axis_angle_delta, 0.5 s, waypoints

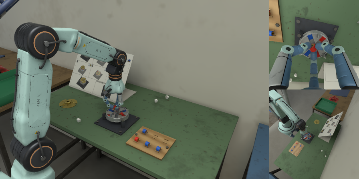R 371 -67 953, 0 4 -100, 37 93 4, 14, tips 0 -16 146, 11 6 145, -15 7 146. Base. Camera -375 -585 1523, 78 43 -47, 49 -87 2

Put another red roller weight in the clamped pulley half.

position: -0.1 2.9 -1.0; rotation: 0.09 0.19 0.98 18.8; gripper: 1.1; thumb: 0.0 0.1 -0.1; index: 0.0 -0.1 -0.1; middle: 0.2 -0.1 -0.1
base: 0.0 0.0 0.0
